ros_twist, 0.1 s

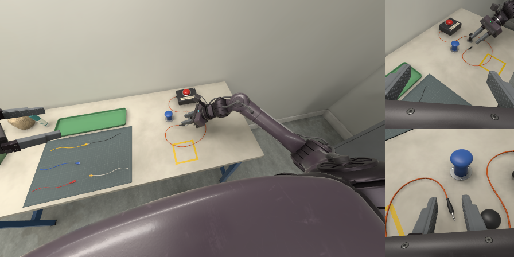R 533 -98 64, 39 66 -64, 86 -51 0, 34. L 444 308 321, 46 -73 -50, -85 -53 0, 110. Camera 121 -18 638, 51 -15 -84, -27 -96 0

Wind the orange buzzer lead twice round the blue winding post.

right_twist: {linear: {x: 0.000, y: 0.000, z: 0.000}, angular: {x: 0.00, y: 0.00, z: 0.00}}
right_gripper: {position: 0.034}
left_twist: {linear: {x: 0.000, y: 0.000, z: 0.000}, angular: {x: 0.00, y: 0.00, z: 0.00}}
left_gripper: {position: 0.110}
